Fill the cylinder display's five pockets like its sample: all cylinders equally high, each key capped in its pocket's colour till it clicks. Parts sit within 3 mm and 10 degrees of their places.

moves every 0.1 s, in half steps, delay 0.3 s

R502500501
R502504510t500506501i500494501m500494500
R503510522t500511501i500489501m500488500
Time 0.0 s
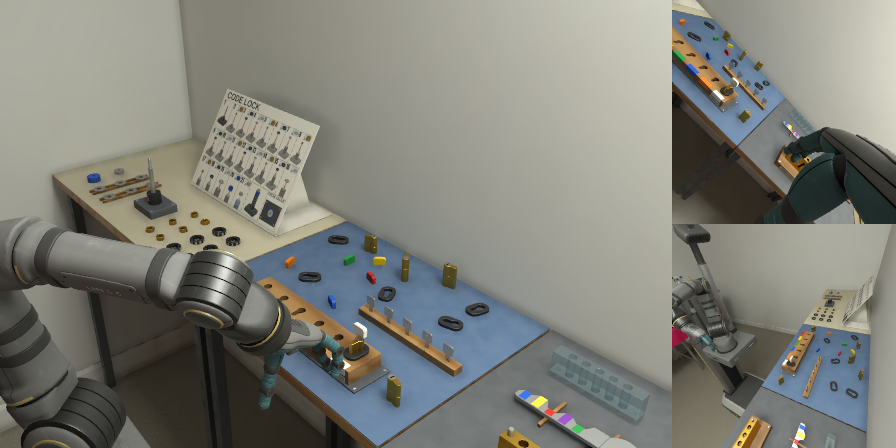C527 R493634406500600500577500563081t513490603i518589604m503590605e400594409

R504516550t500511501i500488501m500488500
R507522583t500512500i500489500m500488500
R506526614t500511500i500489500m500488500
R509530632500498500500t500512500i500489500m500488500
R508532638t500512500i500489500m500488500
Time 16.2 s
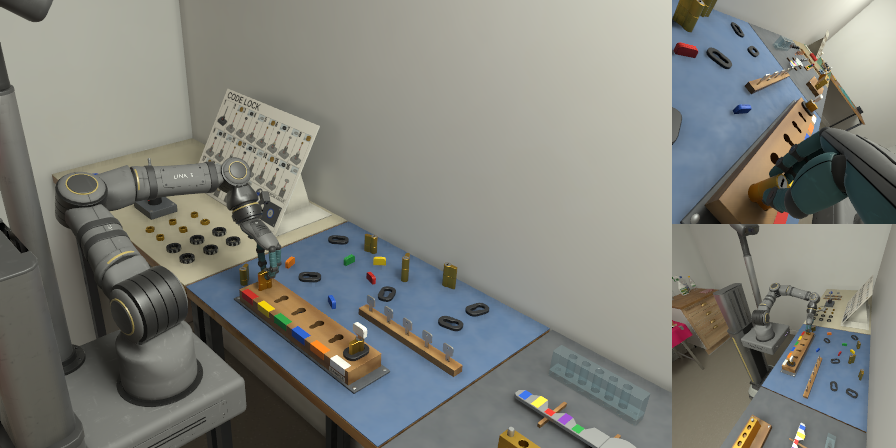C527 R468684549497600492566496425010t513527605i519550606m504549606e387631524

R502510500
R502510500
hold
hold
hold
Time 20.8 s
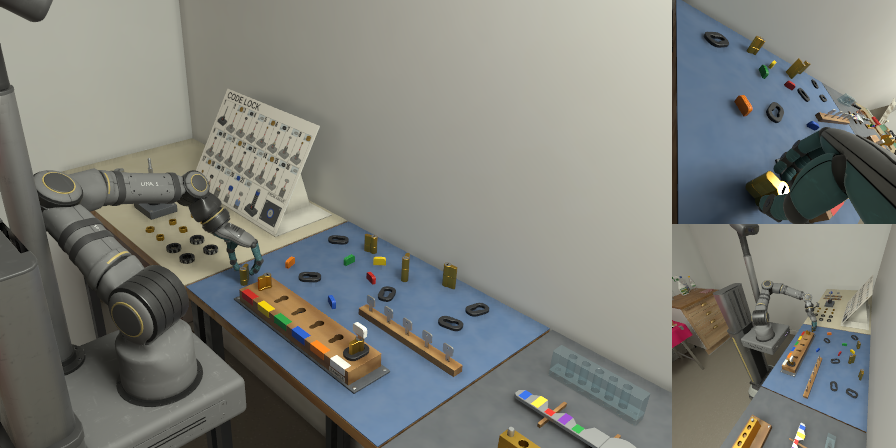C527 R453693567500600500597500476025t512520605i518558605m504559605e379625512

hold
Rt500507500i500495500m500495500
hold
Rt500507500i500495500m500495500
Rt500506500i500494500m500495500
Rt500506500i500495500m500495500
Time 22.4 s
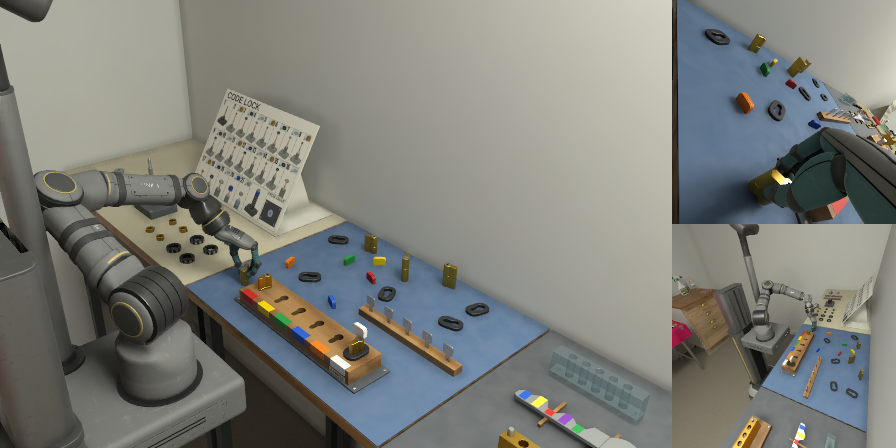C527 R453694567500600500597500475007t513531605i518548605m503552606e380625512

Re554446495
R502488500e545456491
R502470500t500509497i500495498m500495498
R505450497500492500500
R510436491500482500500e524458455
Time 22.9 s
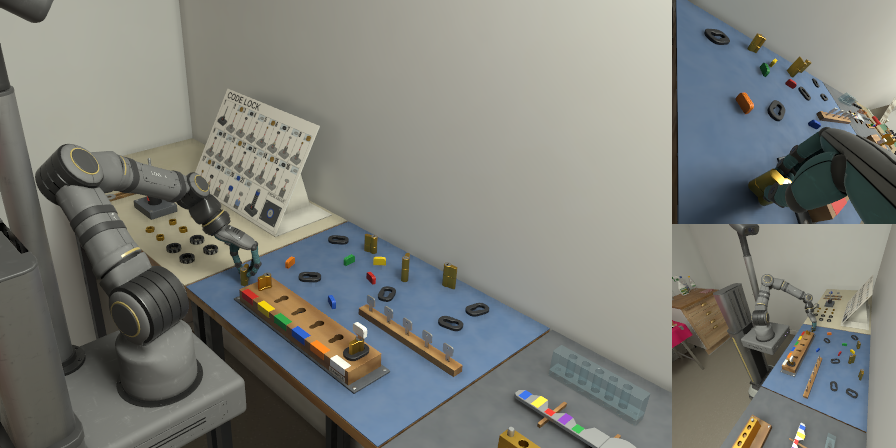C527 R453693567500600500597500476007t513530605i517548606m503552606e392610510

R519430479500462500500e542440428
R529432466500442500500t500511496i500494498m501494498e550434403
R534440456498426500500t500513496i500493498e546446387
R537454451498418500500e523468393
R539460451498416499500m500494497e502488402
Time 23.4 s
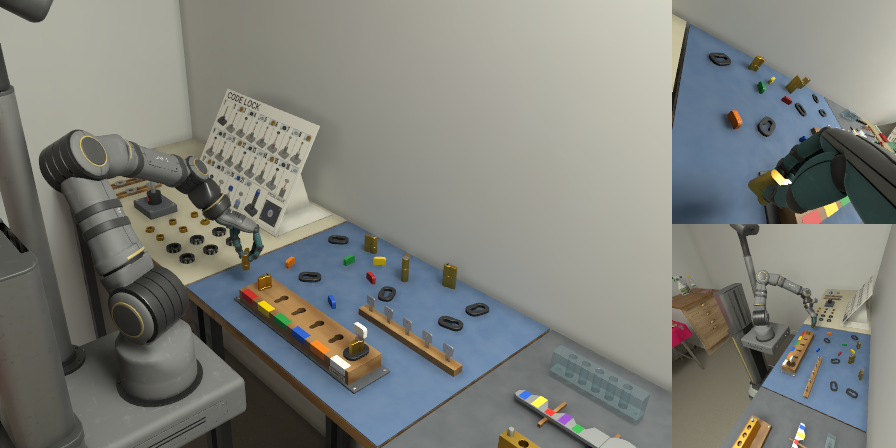C527 R455681565500600500600500491007t513530605i517548605m503552606e397602502

R539466451500414498500e501496413
R539474451500414498500e519494421
R541484450500414498500e542490430
R544496452500416498500e566488434
R542506452500416498500e582490440
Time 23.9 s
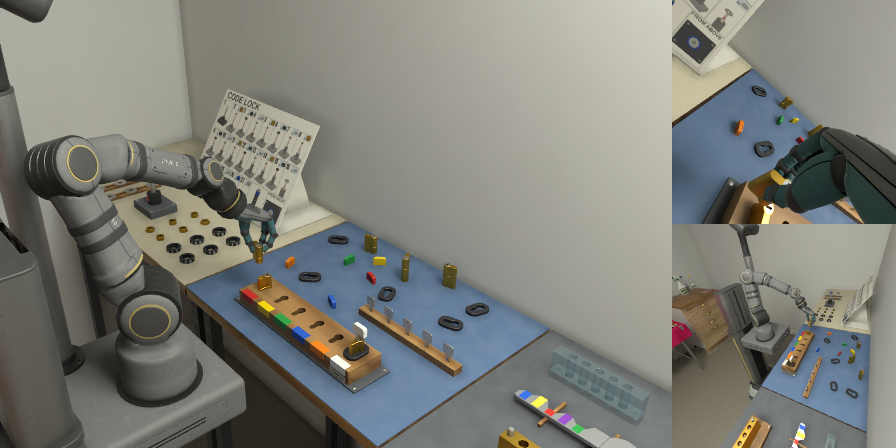C527 R463671554500600500584500554007t513530605i518548606m503552606e402595479

R543514450500414498500e589492453
R544520447499408496500e587492476
R546524445501404498500e579490511
R549530442501396498500
R551532440501394498500
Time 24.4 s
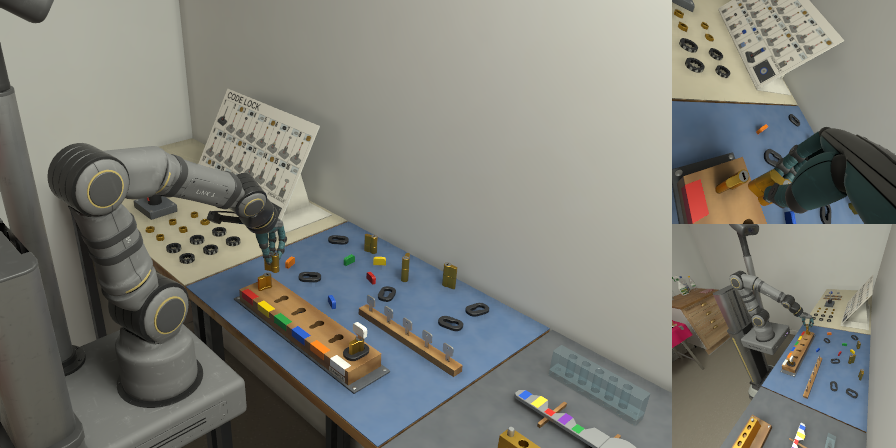C527 R472672543501600500532499595007t513530605i518548606m503552606e417593464

R550532444501402496500
R542530452501418498500
R529528466502440500500
R517524479502462500500
R510514489500480500500
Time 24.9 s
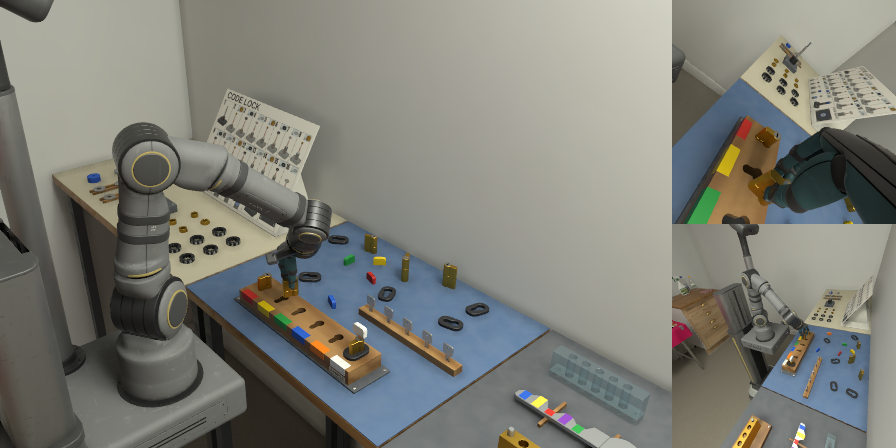C527 R483679529502600503450498586007t513530605i518548606m503552606e436591485

hold
hold
hold
R500500500500502500500
R501504498499506502500
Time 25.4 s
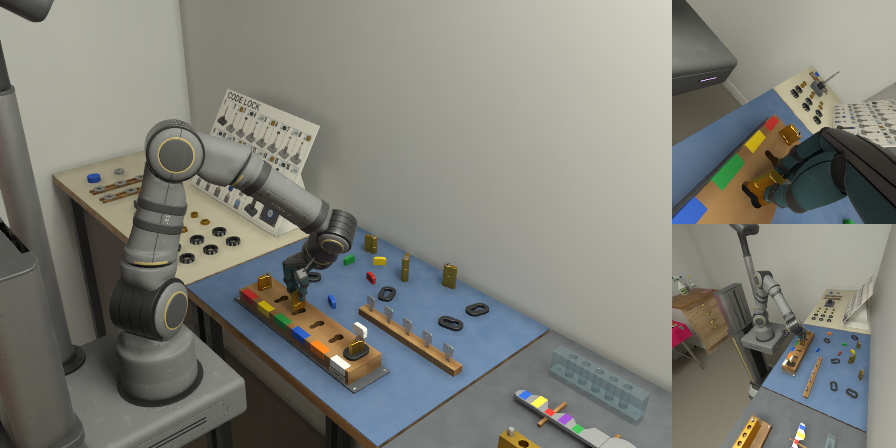C527 R485683526501600504435498576007t513530605i518548606m503552606e440594495

R501506498497508505500
R501510498
R502510500
R502510500
R502508500
R500508500t499513496i499493497
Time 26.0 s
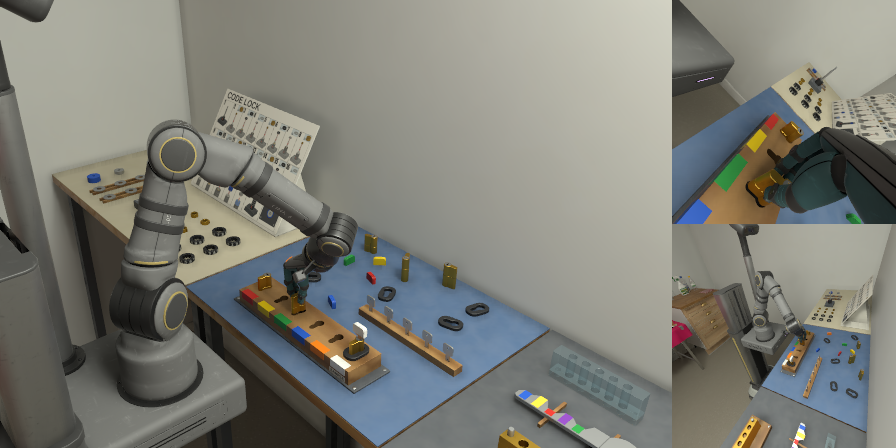C527 R485684526499600502438497578007t513530605i518548606m503552606e441594495

R500510500
R500510500
R502508500
R502504500
hold
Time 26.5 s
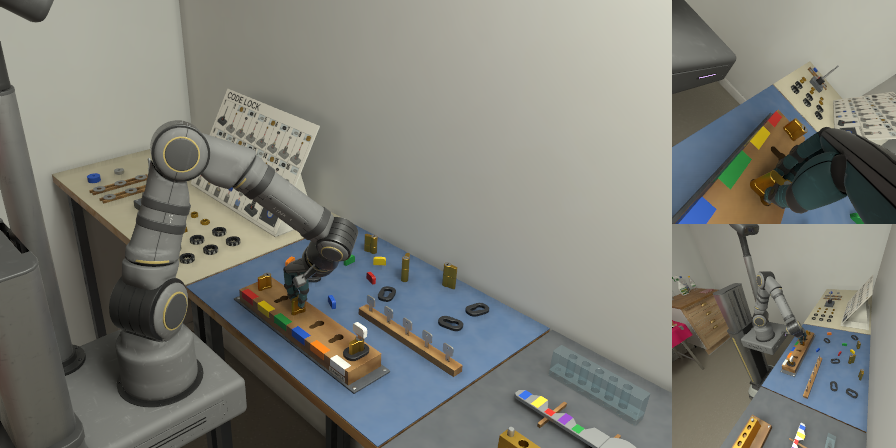C527 R485687526499600502438497578007t512530605i517547605m503552606e442595497

hold
Rt500509497i500496498m500496498
Rt500503500i500499500m500499500
Rt500499500i500501500m500501500
Rt500498500i500501500m500501500
R502502500i500502500m500502500
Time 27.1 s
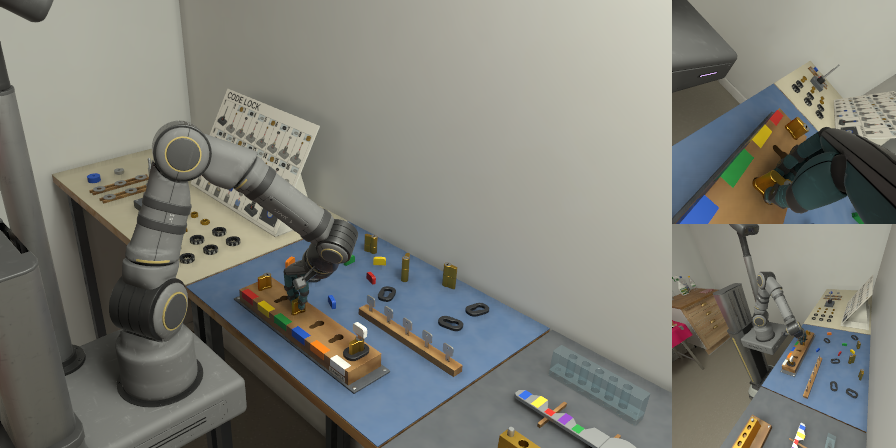C527 R485687526499600502438497578008t512530605i517548605m503552606e442595498

Rt500498500i500502500m500502500
Rt500493500i500506500m500506500
Rt500492499i500508500m500507499
Rm500504499
Rt501497499m501500500
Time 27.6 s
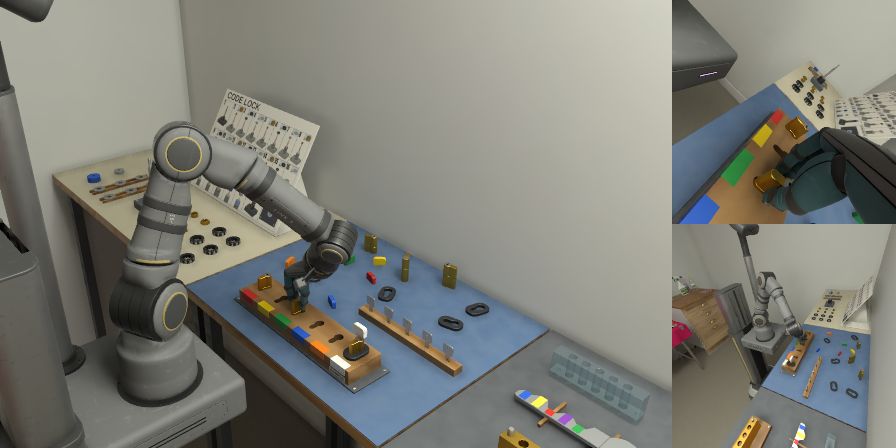C527 R485688526499600502438497579013t512527606i517550605m503555606e442595498

hold
hold
R500496500m500499500
R500484500
R500470500
R502458500
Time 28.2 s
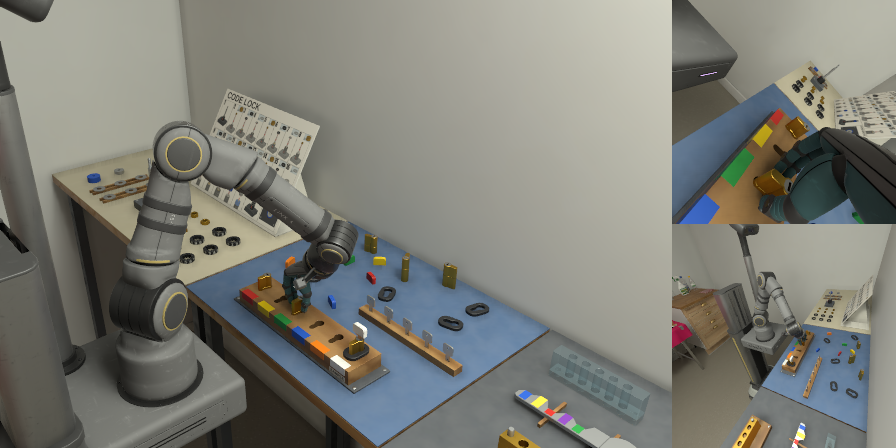C527 R485688526499600502438497578026t513520604i517558605m504559605e442595498

R502458501500502500500
R507464513500506500500
R516472529500512500500
R531480558500522500500
R544486584500532500500
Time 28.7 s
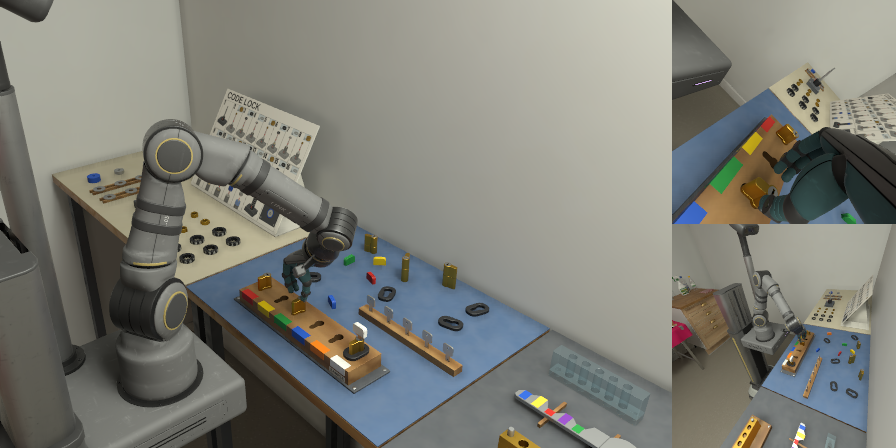C527 R486679527499600502439498579025t513520604i517558605m504558605e439593492

R555494604500542500500
R559498613500546500500e512526563
R562502616500548500500e513532569
R561502621500548498500e513536569
R563504620500548498500e515540566
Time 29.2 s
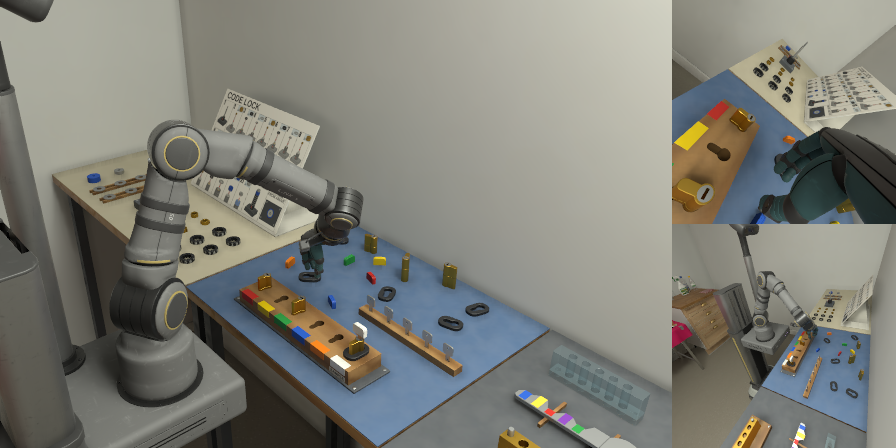C527 R495676545499600502462498592025t513520604i517558605m504558605e442596501

R563508620500548498500e515546566
R563510618502550500500e517554566
R563512618502550500500
R565514620501550498500
R562516616500548498500
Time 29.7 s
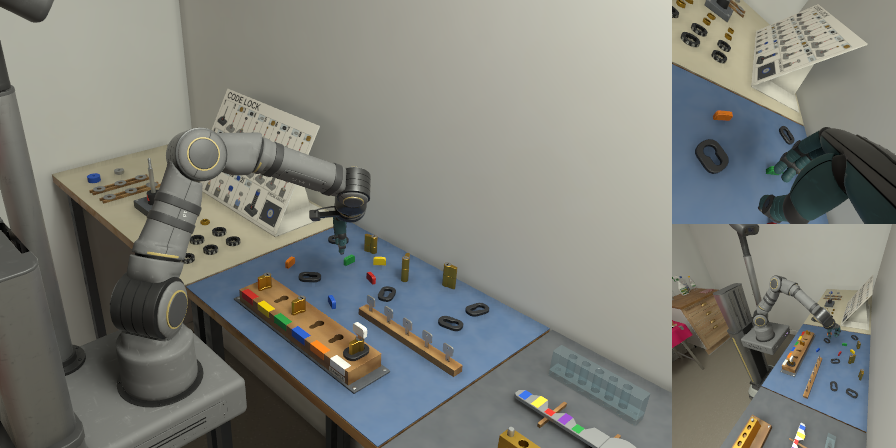C527 R508677570500600500494500600025t513520604i517558605m504558605e444604514

R558522605500542498500
R547526587502536500500
R534530562502526500500
R522528538502518500500
R511518518
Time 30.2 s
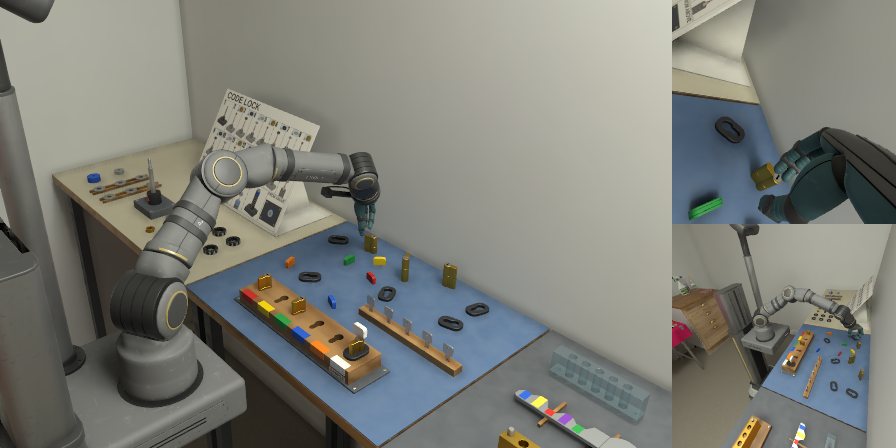C527 R523682598500600499533501595025t513520604i517558605m504558605e452624530

R506508507
hold
hold
hold
R501508498
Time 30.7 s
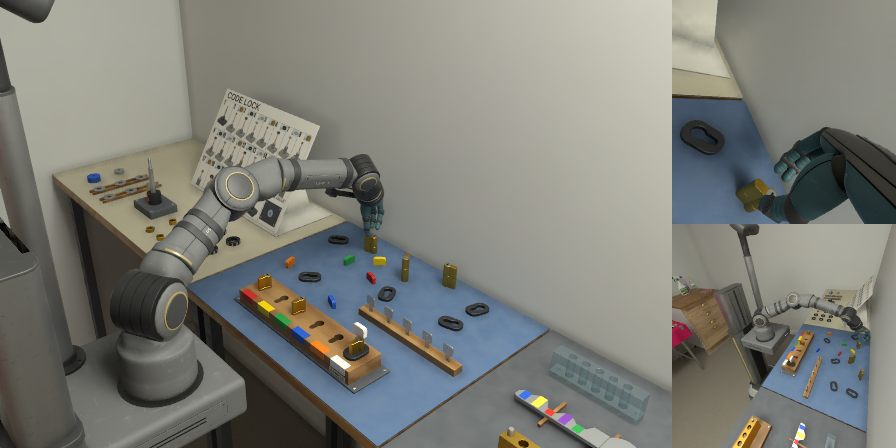C527 R525686603500600500540500592025t513520604i517558605m504558605e455630532

R501516496
R501526496500502500500
R501528498
R502524500
R501518498
hold
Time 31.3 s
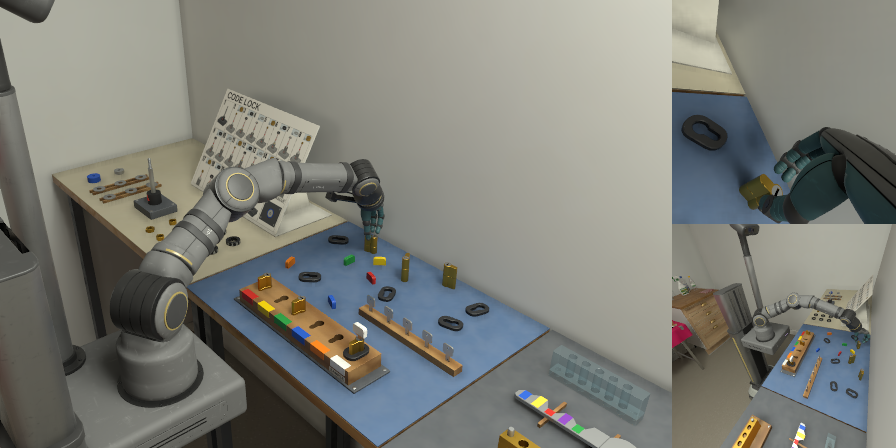C527 R525689603500600500540500591025t513520604i517558605m504558605e455631532

hold
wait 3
Rt500505500i501495500m500495500
hold
Ri500495500m500495500
Rt500504500i500495500m500494500
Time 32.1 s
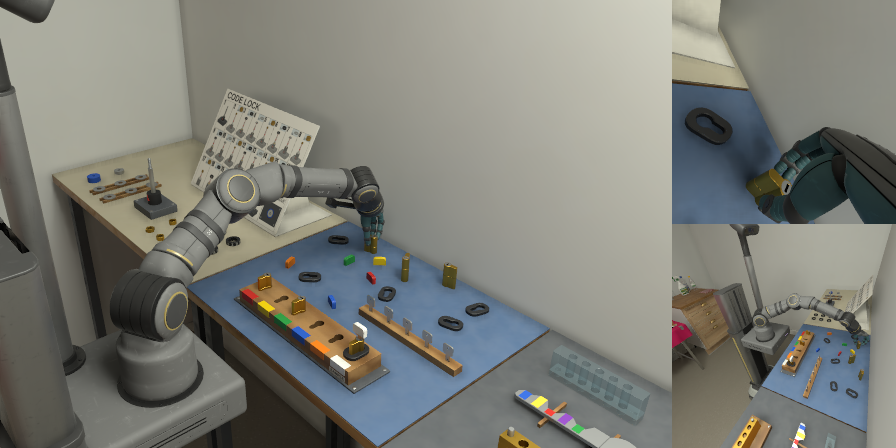C527 R526692602500600500541500591025t513520604i517558605m504558605e455632533

Rt500504500i500495500m500495500
Rt500504500i500494500m500494500
Rt500499500i500494500m500499499
Ri500494500
Rt500504499i500498499m500497499
